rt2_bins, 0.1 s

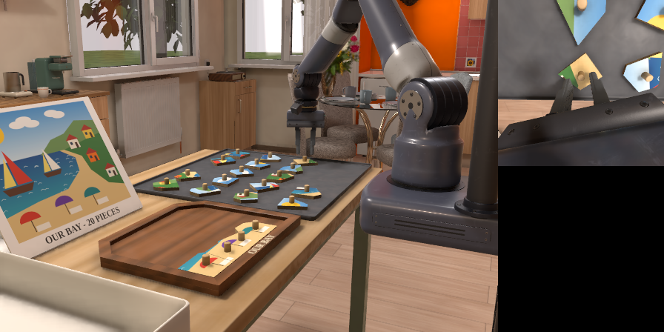R 447 -282 47, -1 0 -100, 95 31 -1, 30. Base. Camera -79 1138 376, 44 -87 -24, -89 -45 0

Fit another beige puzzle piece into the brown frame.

0 128 128 124 128 128 128 185 128 128 128
